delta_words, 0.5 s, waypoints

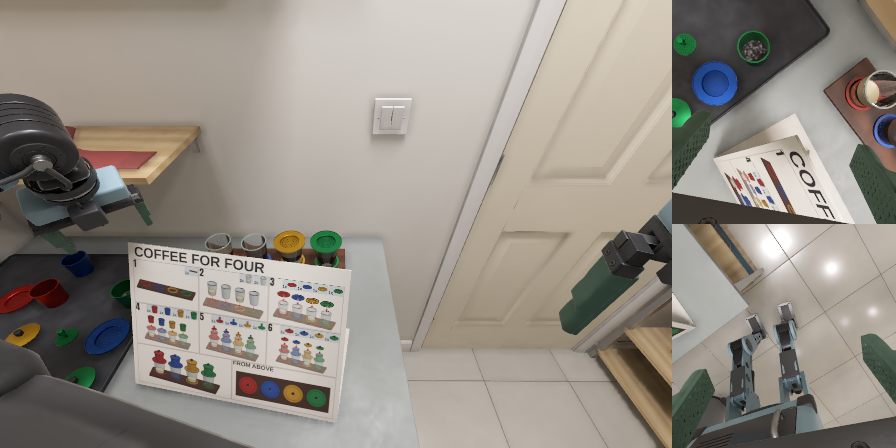R 255 206 102, 0 100 0, 92 0 -39, 110. L -393 315 357, -24 92 30, 77 0 64, 104. Base. Head 15 40. Camera 620, 0 64 77, 100 0 0

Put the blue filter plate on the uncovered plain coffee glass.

R away 1 tipaway 0 L left 99 down 67 near 10 tipnear 1 ccw 9 B500500500 E499500
